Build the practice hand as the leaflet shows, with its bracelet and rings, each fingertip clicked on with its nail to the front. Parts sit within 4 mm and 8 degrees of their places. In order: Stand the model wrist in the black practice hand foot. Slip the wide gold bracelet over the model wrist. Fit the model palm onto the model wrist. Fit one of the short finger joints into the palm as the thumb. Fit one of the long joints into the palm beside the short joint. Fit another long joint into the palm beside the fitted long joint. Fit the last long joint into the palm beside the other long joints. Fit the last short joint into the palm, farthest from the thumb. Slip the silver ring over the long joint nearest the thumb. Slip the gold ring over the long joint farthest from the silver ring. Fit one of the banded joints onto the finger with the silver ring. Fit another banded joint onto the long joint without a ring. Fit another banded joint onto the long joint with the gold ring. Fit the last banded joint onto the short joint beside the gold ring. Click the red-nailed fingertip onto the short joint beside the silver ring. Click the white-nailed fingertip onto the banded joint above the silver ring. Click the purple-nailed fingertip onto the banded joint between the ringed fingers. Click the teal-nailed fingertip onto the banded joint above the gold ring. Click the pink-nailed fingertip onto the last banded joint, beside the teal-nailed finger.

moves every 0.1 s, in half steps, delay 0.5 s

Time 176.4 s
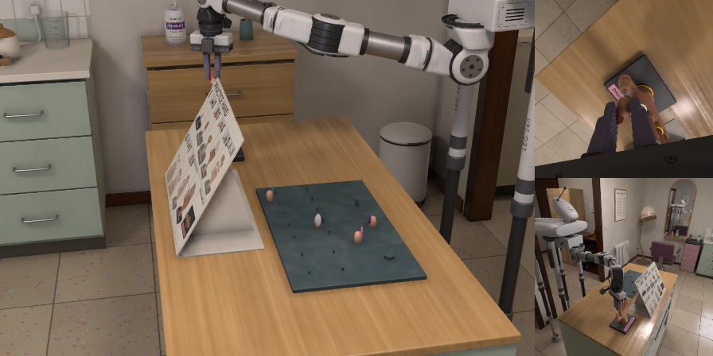C525 R461658745500600500597500477016e537614698

R502526498
R502530500500502500500
R502526500
R500520500
R500514498e500500496
R500512500
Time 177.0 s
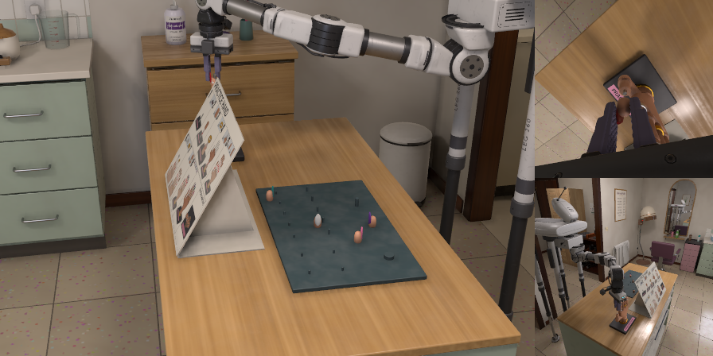C525 R461659744500600500597500477016e537614697

R500508500
hold
hold
R500502498
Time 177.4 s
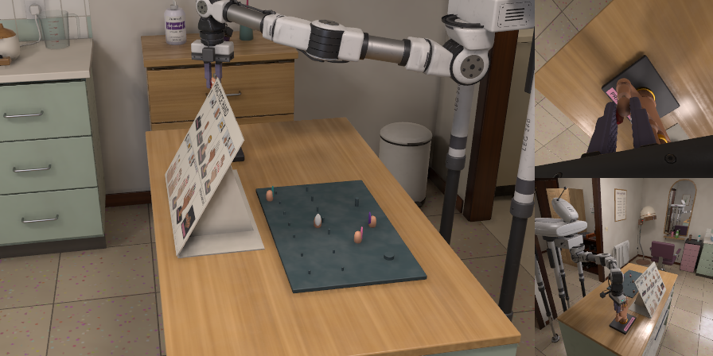C525 R462664744500600500597500476016e536617695

R500504498
R500508498
R500516500
R498520500
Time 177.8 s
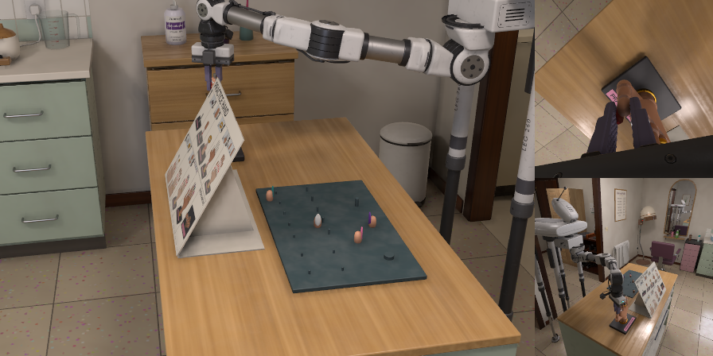C525 R462666745499600500597501476016e537617695

R498522498
R500518498
hold
R500506496
R500498496
R500494494
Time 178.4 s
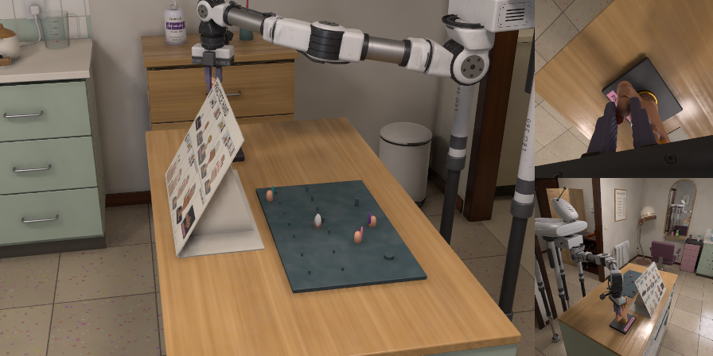C525 R461667745499600500597501476016e536618695

R500494496
R500494498
hold
hold
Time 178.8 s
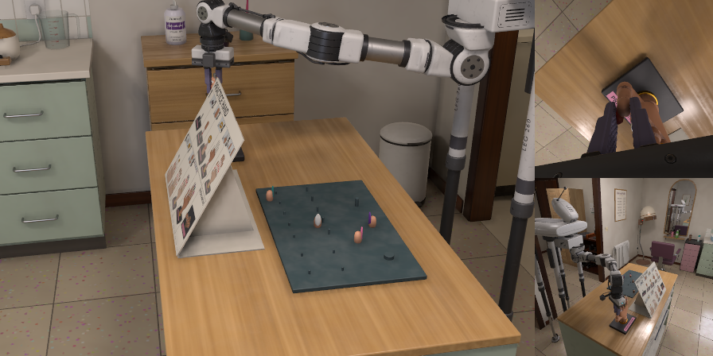C525 R461668745499600500597501476016e536618695

hold
R500502502500500500511
R500504502
hold
